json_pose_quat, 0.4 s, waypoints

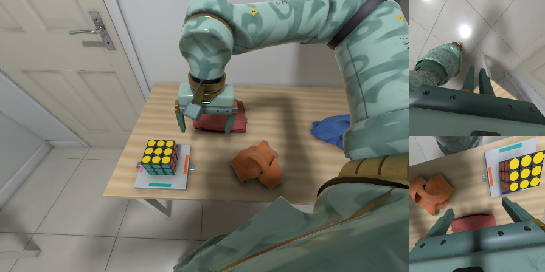R 413 -161 171, 1 1 -100, 53 85 2, 110. L 373 311 182, -1 0 -100, 100 -8 -1, 12. Base. Head -30 52. Camera 203 -37 450, 53 -31 -79, -50 -87 0
{"right": {"position": [0.413, -0.161, 0.171], "rotation": [0.004, 0.274, 0.962, 0.007], "gripper": 0.110}, "left": {"position": [0.373, 0.311, 0.182], "rotation": [0.003, -0.735, -0.678, 0.003], "gripper": 0.012}, "base": [0.000, 0.000, 0.000], "head": [-0.522, 0.909]}

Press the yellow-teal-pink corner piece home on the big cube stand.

{"right": {"position": [0.390, -0.264, 0.179], "rotation": [0.004, 0.274, 0.962, 0.002]}, "left": {"rotation": [0.004, -0.735, -0.678, 0.003]}}
